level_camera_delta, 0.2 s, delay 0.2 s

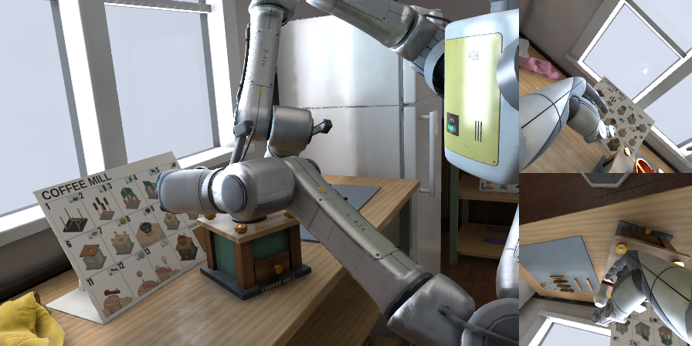R 17 238 1039, -23 7 97, -1 100 -7, 48, tips 11 7 134, 16 94 136, 7 47 80, -11 43 71. L -140 189 781, -6 24 97, 100 0 7, 16, tips 15 -28 135, 17 -74 135, 7 -47 80, -11 -43 71. Base. Camera 473, -2 23 97, 100 8 0

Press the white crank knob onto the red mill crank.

R500500502500500500498t500502500i500498500m500500499r500500500 L500500500500500500500t500500500i500500500m500500499r500500500 B500500500
